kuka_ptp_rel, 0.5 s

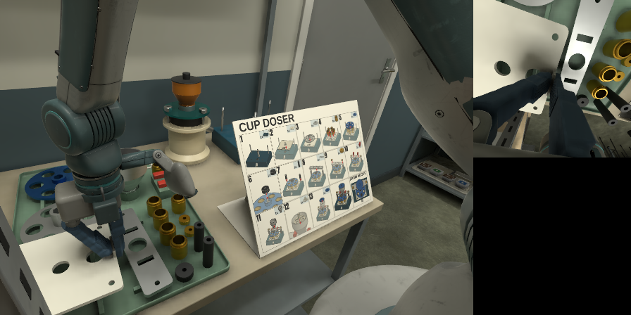R joints -25 39 115 0 25 -150, 470 205 78, 0 0 -100, -8 -100 0, 3. Torso joints 255. Base. Camera 84 245 483, 68 -53 -50, -58 -81 8

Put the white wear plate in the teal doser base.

PTP_REL {A1 0.03, A2 -5.53, A3 0.27, A4 -0.01, A5 5.24, A6 -0.02}
GRIP(0.0)
